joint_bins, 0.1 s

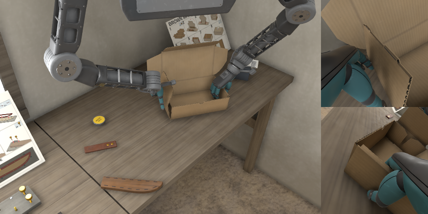R joints 3 52 -62 76 -74 40 60, 196 -305 16, -1 0 -100, -23 97 0, 4, tips 17 40 122, 20 60 124, 4 58 124, -12 56 120. L joints -11 24 -72 92 130 52 -77, 179 -4 68, 4 -22 -98, -100 2 -5, 63, tips 16 7 125, 17 -97 126, 6 -44 74, -10 -40 66. Torso joints 652. Base. Camera -913 240 966, 74 -17 -65, -21 -98 1

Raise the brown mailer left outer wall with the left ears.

128 128 128 128 128 128 128 0 128 128 128 128 128 128 128 128 128 128 128 128 126 125 129 126 123 133 132 188 128 128 128 128 128 128 128 128 128 128 128 128 128 128 128 128
